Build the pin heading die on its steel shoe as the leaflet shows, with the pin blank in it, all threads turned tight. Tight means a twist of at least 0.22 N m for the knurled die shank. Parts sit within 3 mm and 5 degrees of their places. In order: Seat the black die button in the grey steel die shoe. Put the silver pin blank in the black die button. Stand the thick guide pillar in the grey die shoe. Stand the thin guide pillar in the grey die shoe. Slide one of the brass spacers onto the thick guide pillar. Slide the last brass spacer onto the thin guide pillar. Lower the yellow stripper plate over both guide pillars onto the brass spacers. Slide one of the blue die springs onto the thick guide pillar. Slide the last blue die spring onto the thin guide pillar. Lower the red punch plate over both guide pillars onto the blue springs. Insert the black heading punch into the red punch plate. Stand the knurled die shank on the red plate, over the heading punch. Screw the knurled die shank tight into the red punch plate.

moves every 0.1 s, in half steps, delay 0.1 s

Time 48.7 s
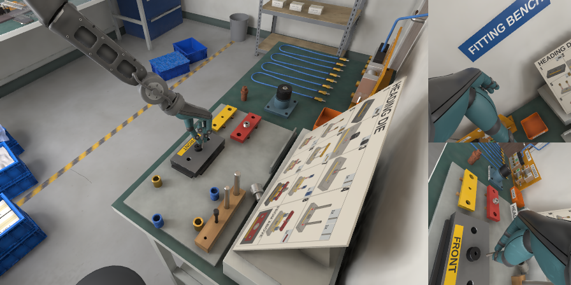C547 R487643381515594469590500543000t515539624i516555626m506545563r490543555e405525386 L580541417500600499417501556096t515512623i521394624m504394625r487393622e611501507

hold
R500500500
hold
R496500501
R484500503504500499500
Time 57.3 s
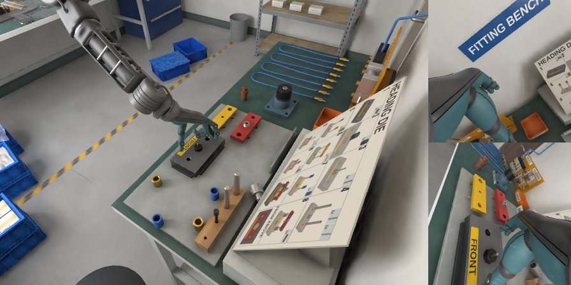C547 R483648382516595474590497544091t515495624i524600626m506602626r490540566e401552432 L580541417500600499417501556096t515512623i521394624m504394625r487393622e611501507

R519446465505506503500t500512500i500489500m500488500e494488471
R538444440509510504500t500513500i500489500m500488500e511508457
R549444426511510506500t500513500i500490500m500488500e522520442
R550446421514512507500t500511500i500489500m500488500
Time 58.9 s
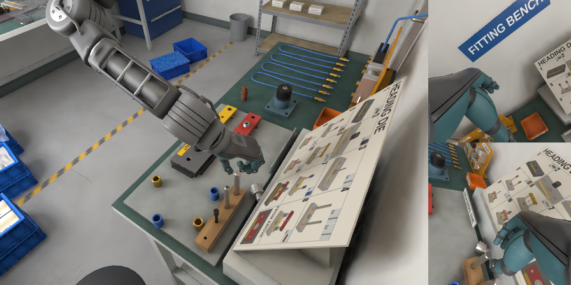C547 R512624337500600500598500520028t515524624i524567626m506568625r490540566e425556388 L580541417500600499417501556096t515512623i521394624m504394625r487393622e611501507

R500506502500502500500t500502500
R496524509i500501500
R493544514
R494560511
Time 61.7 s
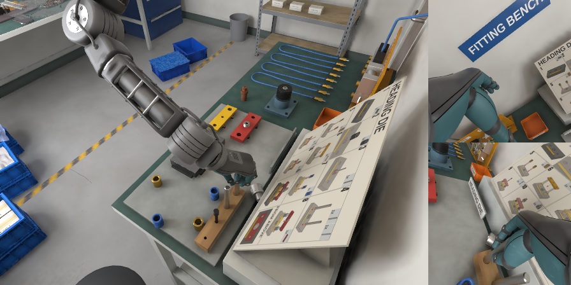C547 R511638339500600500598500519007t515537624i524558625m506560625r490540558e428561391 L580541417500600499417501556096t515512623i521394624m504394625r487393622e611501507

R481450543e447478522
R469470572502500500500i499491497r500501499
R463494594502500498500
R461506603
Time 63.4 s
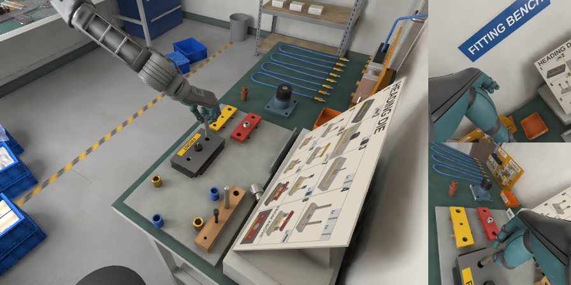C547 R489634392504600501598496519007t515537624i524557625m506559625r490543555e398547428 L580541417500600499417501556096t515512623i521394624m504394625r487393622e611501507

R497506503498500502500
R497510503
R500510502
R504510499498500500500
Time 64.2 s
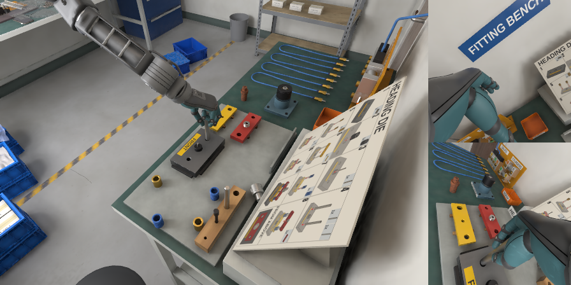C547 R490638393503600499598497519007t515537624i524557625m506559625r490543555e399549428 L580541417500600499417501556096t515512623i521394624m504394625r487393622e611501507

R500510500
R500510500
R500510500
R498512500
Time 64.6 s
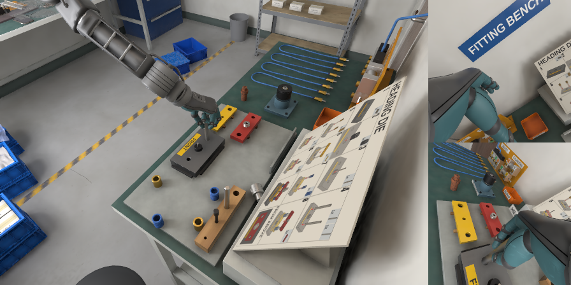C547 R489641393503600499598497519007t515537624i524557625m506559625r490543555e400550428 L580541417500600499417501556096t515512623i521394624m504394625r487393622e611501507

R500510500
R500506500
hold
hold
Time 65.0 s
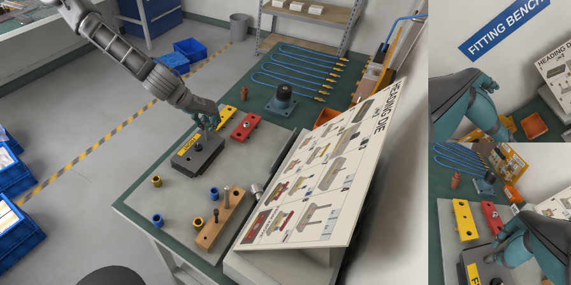C547 R489643392503600499598497519007t515537624i524557625m506559625r490543555e400551428 L580541417500600499417501556096t515512623i521394624m504394625r487393622e611501507

hold
Rt501512496i499494498m500493497
Rt500504499i499498499m500498499
Rt500499500i500501500m500501500
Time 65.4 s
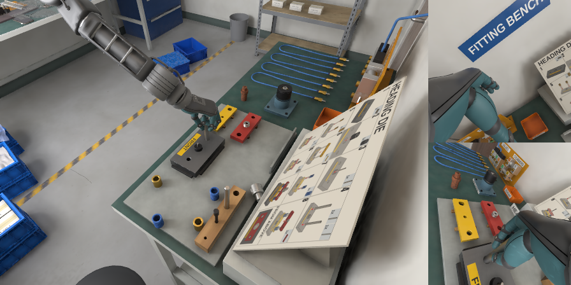C547 R489642392503600499598497519007t515536624i524557625m506560625r490543555e400550428 L580541417500600499417501556096t515512623i521394624m504394625r487393622e611501507

Rt500497500i500503500m500503500
Rt500495500i500505500m500505500
Rt500490500i500510500m500510500r500498505
Ri500508500m500507500r500497506
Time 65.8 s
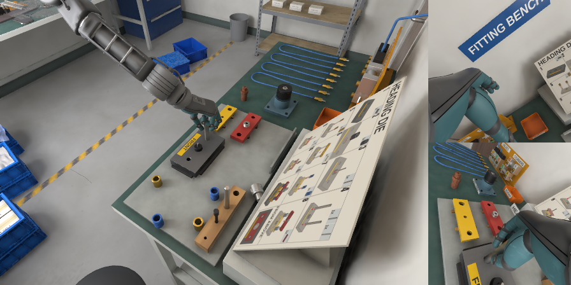C547 R489643393503600499598497519019t515530624i524564625m506566625r490542557e400550428 L580541417500600499417501556096t515512623i521394624m504394625r487393622e611501507

R500500500t500495500m500503500r500498507
Rr500500506
Rr500500504
hold
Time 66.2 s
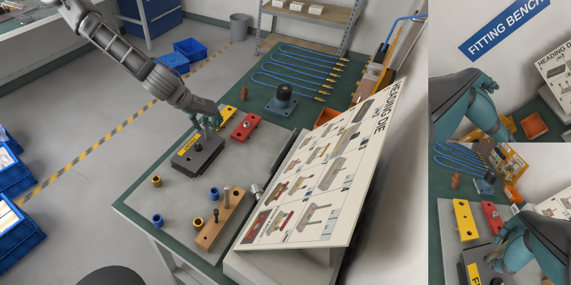C547 R489643393503600499598497519028t515525624i524568625m506569625r490540565e400551428 L580541417500600499417501556096t515512623i521394624m504394625r487393622e611501507

Rr500500501
R500496500
R500476500
R500450498
R501420496
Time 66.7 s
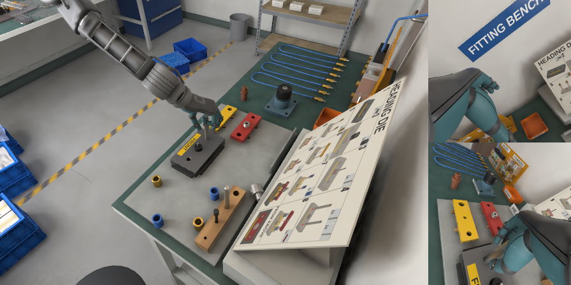C547 R489639393503600499598497519028t515525624i524568625m506569625r490540566e399548428 L580541417500600499417501556096t515512623i521394624m504394625r487393622e611501507

R505406485e488484519
R513434446e508512492
R521472409502500502500
R526492386500500502500
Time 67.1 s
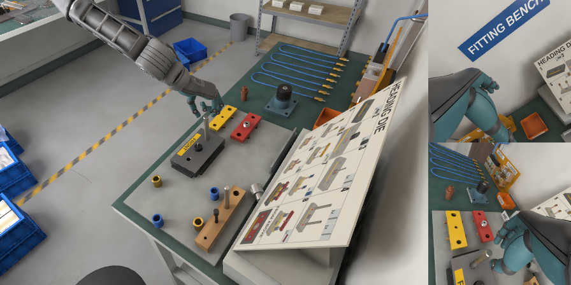C547 R491624385503600500598498519028t515525624i524568625m506569625r490540566e399548425 L580541417500600499417501556096t515512623i521394624m504394625r487393622e611501507

R526500384
R527502388
R527500388500500502500e543508409
R526500386e547500408
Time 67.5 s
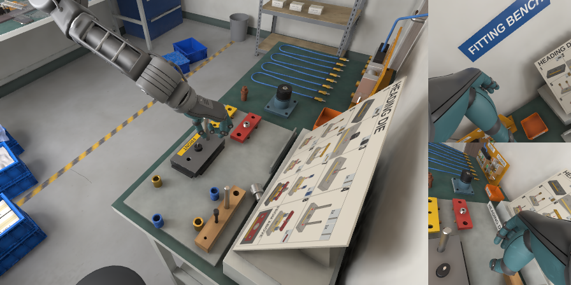C547 R497624361502600500598498519028t515525624i524568625m506569625r490540566e408553406 L580541417500600499417501556096t515512623i521394624m504394625r487393622e611501507

R526502386
R527502388
R524500394498500502500
R518500414
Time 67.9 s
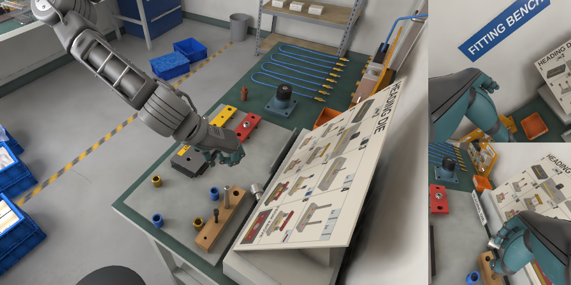C547 R502624337501600501598499519028t515525624i524568625m506569625r490540566e421554389 L580541417500600499417501556096t515512623i521394624m504394625r487393622e611501507

R513500440
R506502472
R502500489
hold
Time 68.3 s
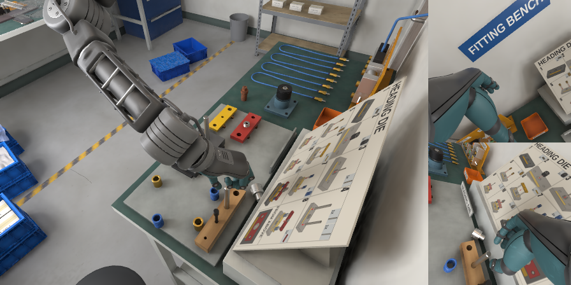C547 R505624326500600500598500519028t515525624i524568625m506569625r490540566e427554384 L580541417500600499417501556096t515512623i521394624m504394625r487393622e611501507

hold
R496520511t500503500i500497500m500497500
R494540520t500505499i499499500m500498499
R496558517t500502500i500498500m500498500
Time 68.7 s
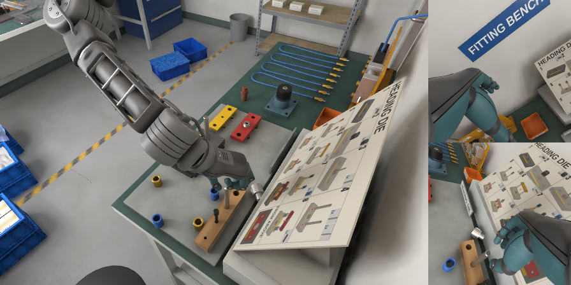C547 R504627327500600500598500519025t515527624i524567625m506567625r490540566e427555386 L580541416500600499417501556096t515512623i521394624m504394625r487393622e611501507

R499562506t500505499i499499500m500498500
R502558502t500498500i500501500m500501500
R500550502500498500500t500505499i500498500m500498499r500500499
R500530500t500498501i500499501m500500501r500500501
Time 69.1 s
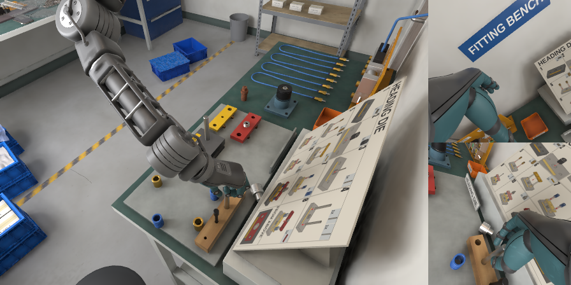C547 R504639329500600500598500519022t515529624i523567625m506566625r490540566e432560387 L580541417500600499417501556096t515512623i521394624m504394625r487393622e611501507

hold
Rr500500501
hold
R500500500
hold
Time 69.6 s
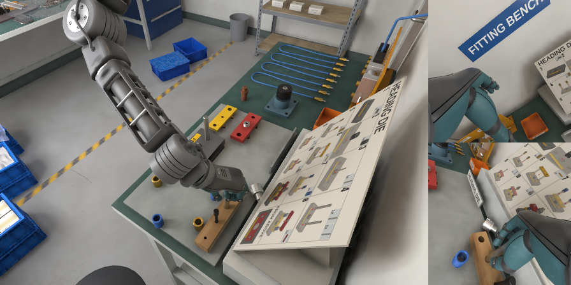C547 R504642328500600500598500520022t515528625i523565626m506566626r490540567e433560387 L580541417500600499417501556096t515512623i521394624m504394625r487393622e611501507

R500500498t500506500i500493500m500494500
R499500496
Ri500493499m500494499
Rt500505499i500493499m500494499
R498500500t500505500i500494500m500494500
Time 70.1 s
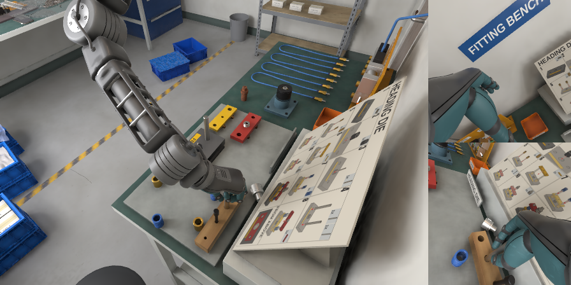C547 R504642328500600500598500520008t515534624i524557625m506559625r490540567e433560387 L580541417500600499417501556096t515512623i521394624m504394625r487393622e611501507

Rt500502500i500496500
Rt500503499i499498499m500499499r500500499
Rt501511496i499496498m500497497r500500497
Rt502517494i498494497m500494496
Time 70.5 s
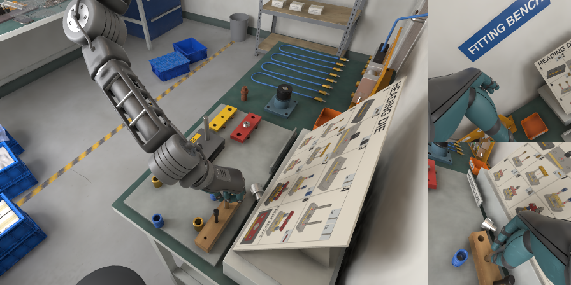C547 R503642328500600500598500520005t515536624i524555626m506557625r490540565e433560387 L580541417500600499417501556096t515512623i521394624m504394625r487393622e611501507

Rt502516494i498493497m500493496r500500497
Rt501516494i498491496m500491496r500500497
Rr500500497
Rr500500497
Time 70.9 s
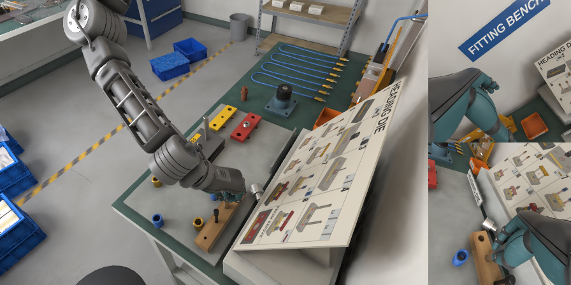C547 R504642328500600500598500520003t515537624i524554625m507557625r490540561e433560387 L580541417500600499417501556096t515512623i521394624m504394625r487393622e611501507

Ri498492497r500500497
R500490500
R500474500r500501497
R495456505e472486504
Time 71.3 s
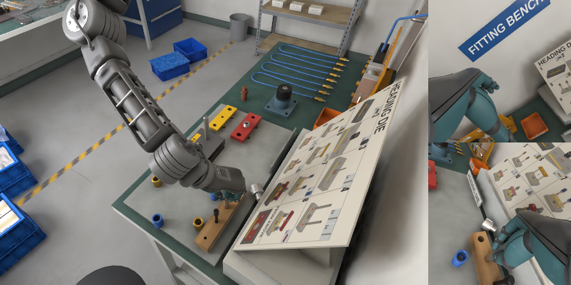C547 R504639328500600500598500519004t515537624i524555625m507557625r490541558e431559387 L580541417500600499417501556096t515512623i521394624m504394625r487393622e611501507

R486442519
R472452541r500501499
R456474563502502498500
R446496581501502496500
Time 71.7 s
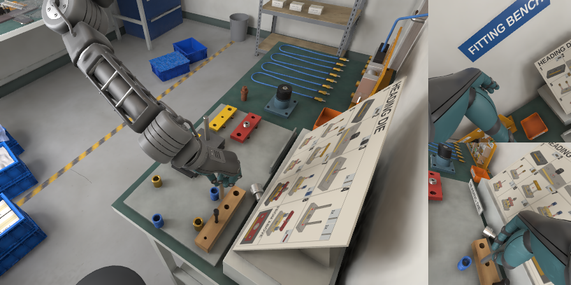C547 R498630336500600500598500519003t515537624i524555625m507557625r490542556e419554392 L580541416500600499417501556096t515512623i521394624m504394625r487393622e611501507

R441504587e435490576
R443504584502500498500
R445506584502500498500
R445510584502500498500
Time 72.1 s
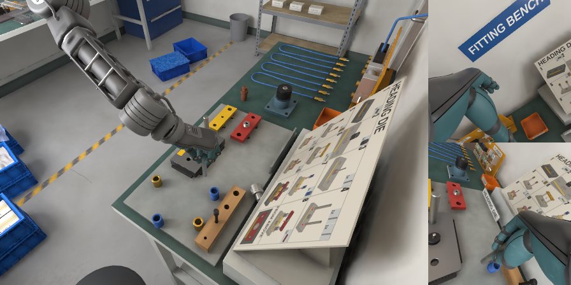C547 R486631355503600500598497519003t515537624i524555625m507557625r490542556e406551408 L580541417500600499417501556096t515512623i521394624m504394625r487393622e611501507

R448514581502500498500
R456514569
R466512550
R480506529500500498500
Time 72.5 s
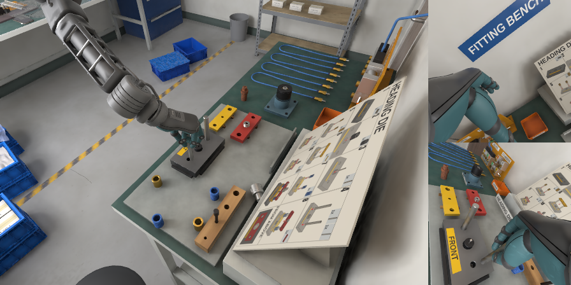C547 R476634369504600501598496519003t515537624i524555625m507557625r490542556e399548422 L580541417500600499417500556096t515512623i521394624m504394625r487393622e611501507

R493502514
hold
R500500500
hold
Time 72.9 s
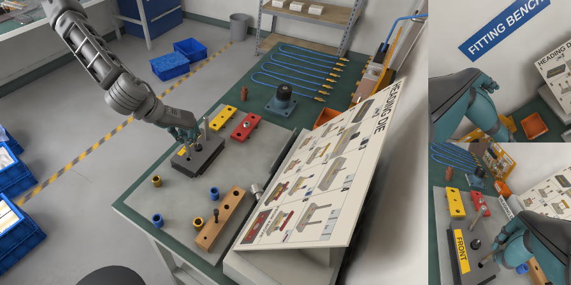C547 R475634371505600500598495519003t515537624i524555625m507557625r490542556e399548424 L580541417500600499417501556096t515512623i521394624m504394625r487393622e611501507

hold
R498504498500500502500
R498506498499500504500
R498506500
R500506500498500502500
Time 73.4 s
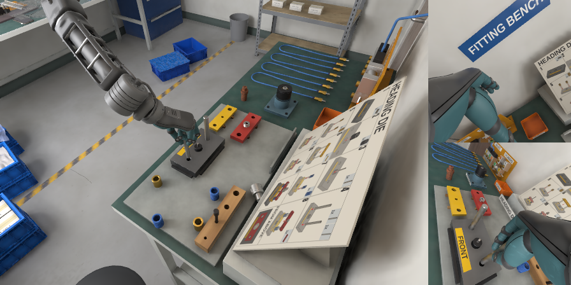C547 R475635371503600500598497519003t515537624i524555625m507557625r490542556e399548423 L580541417500600499417501556096t515512623i521394624m504394625r487393622e611501507

R500508500498500502500
R503508497
R504508499
R504510499
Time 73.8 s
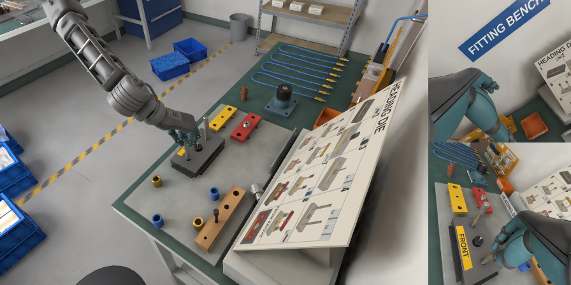C547 R475637371502600499598499519003t515537624i524555625m507557625r490542556e399548423 L580541417500600499417501556096t515512623i521394624m504394625r487393622e611501507

R502510500
R500510500
R498510500
R498510500
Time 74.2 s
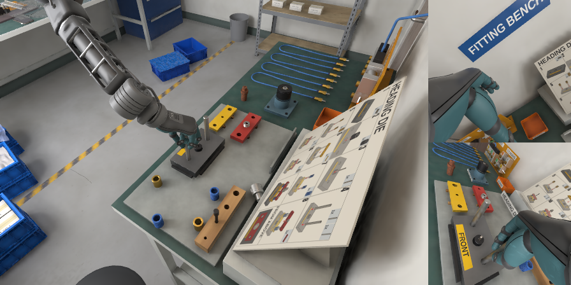C547 R475639371502600499598499519003t515537624i524555625m507557625r490542556e400550423 L580541417500600499417501556096t515512623i521394624m504394625r487393622e611501507

R500510500
R500510500
R498512500
R498508500t502515495m499490495r500501500
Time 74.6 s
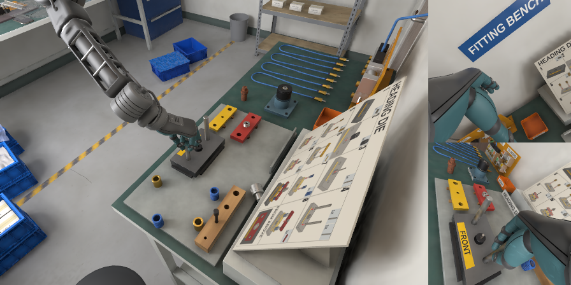C547 R475642371502600499598498519003t515537624i524555625m507557625r490542556e401551422 L580541417500600499417501556096t515512623i521394624m504394625r487393622e611501507

hold
R500500500
hold
R500500500
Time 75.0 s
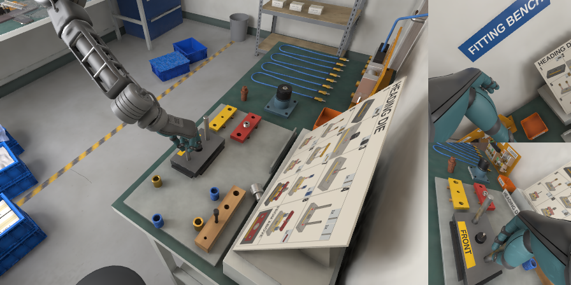C547 R475642371502600499598499519003t515537624i524554625m506557625r490543556e401551422 L580541417500600499417501556096t515512623i521394624m504394625r487393622e611501507

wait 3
Rt501509498i499496499m500495498
Rt500501500i500499500m500499500
Rt500498500i500502500m500502500
Rt500496500i500504500m500504500
Rt500491500i501511500m500509500r500499502
Rt500485499i500519499m500516499r500499505
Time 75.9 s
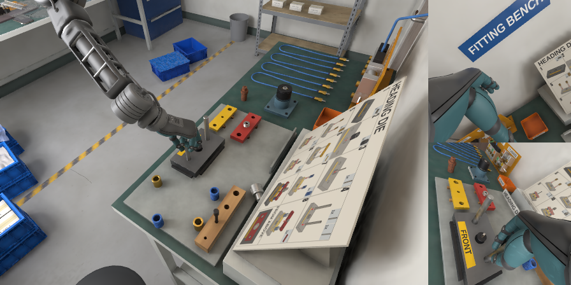C547 R475642371502600499598499519014t515532625i524560626m506562625r490543556e401551422 L580541417500600499417501556096t515512623i521394624m504394625r487393622e611501507

R500500500t500488500i500514500m500512500r500499505
Rt500494500i499507500m500506500r500499506
Rr500499505
Rr500499504
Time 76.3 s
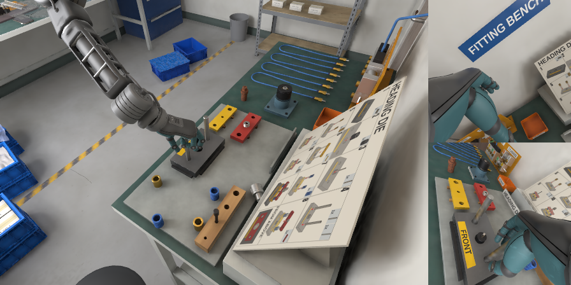C547 R475642371502600499598499519037t515521624i524573625m506573625r490541564e401551422 L580541417500600499417501556096t515512623i521394624m504394625r487393622e611501507

Rr500499502
hold
R500488500
R500466500
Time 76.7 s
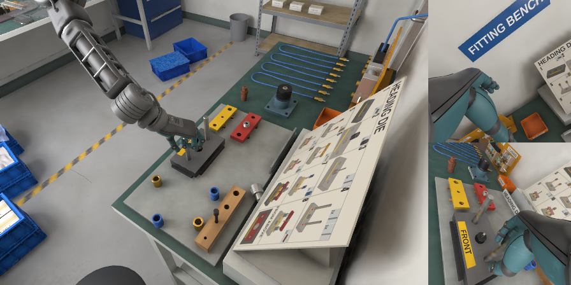C547 R475641371502600499598498519037t515521624i523573625m506573625r490540566e401550423 L580541417500600499417501556096t515512623i521394624m504394625r487393622e611501507

R498438498
R495412495e484482528
R479418478e502512545
R450456450e519536533
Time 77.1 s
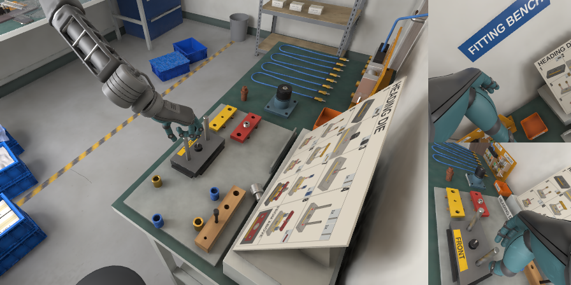C547 R473626369502600499598499519037t515521624i523573625m506573625r490540566e398548428 L580541417500600499417501556096t515512623i521394624m504394625r487393622e611501507

R430502431500500502500e524536499
R430542433e523526473
R443572445500498502500e524524460
R454590457e532530458
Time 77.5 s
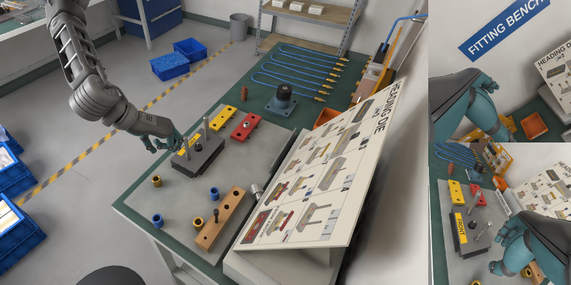C547 R459633355501600499598499519037t515521624i523573625m506573625r490540566e403554424 L580541417500600499417501556096t515512623i521394624m504394625r487393622e611501507

R466588468500500502500e530526461
R474570477e523514464
R482544483
R492520493
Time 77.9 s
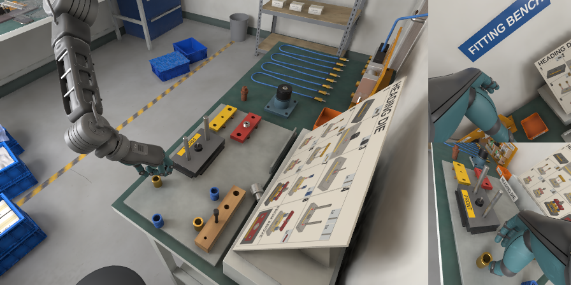C547 R453647349501600500598500519037t515521624i523573625m506573625r490540566e409558417 L580541417500600499417501556096t515512623i521394624m504394625r487393622e611501507

hold
hold
hold
R497510507
R494522511
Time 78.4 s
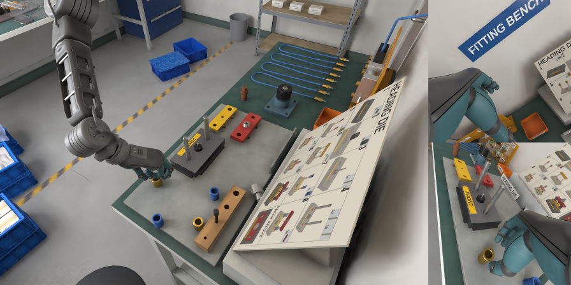C547 R453648350500600500598500519037t515521624i523573625m506573625r490540566e409559417 L580541417500600499417501556096t515512623i521394624m504394625r487393622e611501507

R496530511
R499528504500500502500
R500516502
hold
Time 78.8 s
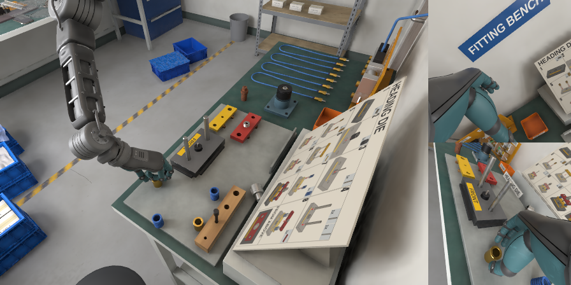C547 R453654351500600500598500519037t515521624i523573625m506573625r490540566e411560417 L580541417500600499417501556096t515512623i521394624m504394625r487393622e611501507

hold
R498502500t500505500i500495500m500496500
hold
Rt500505500i500495500m500495500
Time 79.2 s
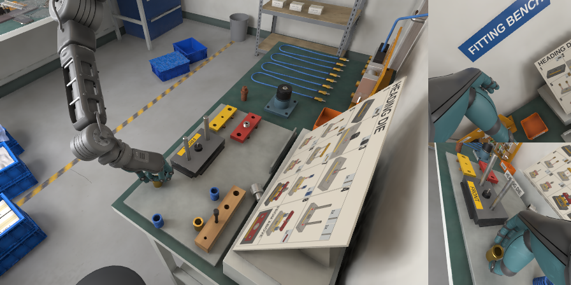C547 R452654351499600500598501519030t515525624i523570625m506570625r490540566e411560417 L580541417500600499417501556096t515512623i521394624m504394625r487393622e611501507

Rt500504500i500495500m500495500
Rt500504500i500495500m500495500
Rt500504500i500495500m500495500
Rt499500500i500499500m500499500
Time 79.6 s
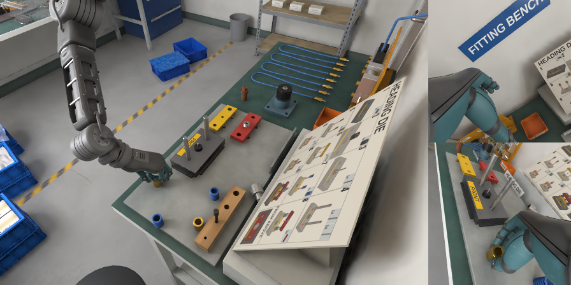C547 R452654351499600500598501519022t515528625i524565626m506565625r490540566e411560417 L580541417500600499417501556096t515512623i521394624m504394625r487393622e611501507

Rt500507498i500497499m500498499r500500499
Rt501513496i499494498m500495498r500500497
Rt502517495i499492497m499492497
Rr500500497
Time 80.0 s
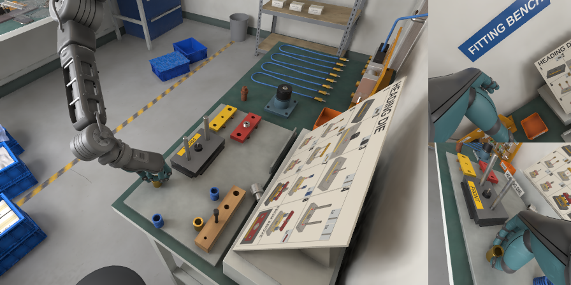C547 R452654351499600500598501519020t515530624i524564625m506565625r490540563e411560417 L580541417500600499417501556096t515512623i521394624m504394625r487393622e611501507

Ri499491498m500491497r500500497
Rt501516495m500492497
R500496500t500512497i499493499m500494498r500500497
R502480500t500511497i499494498m500495498
